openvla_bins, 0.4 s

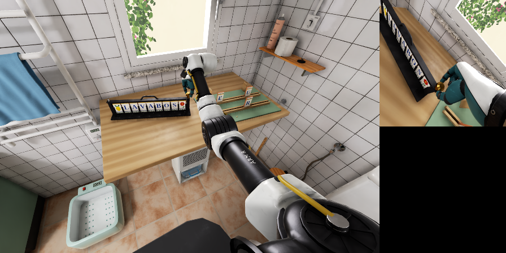R -8 -179 794, -2 69 72, -59 -59 55, 13, tips 13 27 124, 16 64 125, 7 45 69, -10 41 62, -22 41 56. Base. Camera 570, 2 -70 -72

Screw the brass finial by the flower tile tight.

128 128 128 128 128 128 38 117 129 128 138 127 128 128 128 128 128 128 128 128 128 128 128 128 128
